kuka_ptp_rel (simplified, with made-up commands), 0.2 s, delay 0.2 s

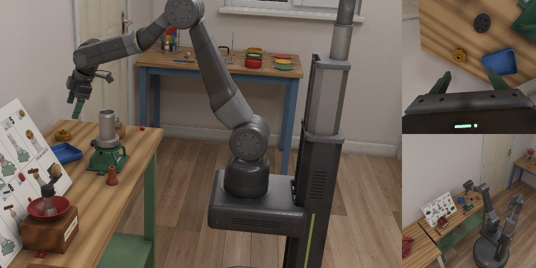R joints 6 37 73 -3 48 -36, 677 -134 146, 37 -7 -93, -47 84 -26, 85. Torso joints 367. Base. Camera 89 1390 737, 8 -92 -39, -99 -11 5

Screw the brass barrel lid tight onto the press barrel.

PTP_REL {A1 1.47, A2 8.50, A3 -12.89, A4 1.13, A5 12.23, A6 -7.37}
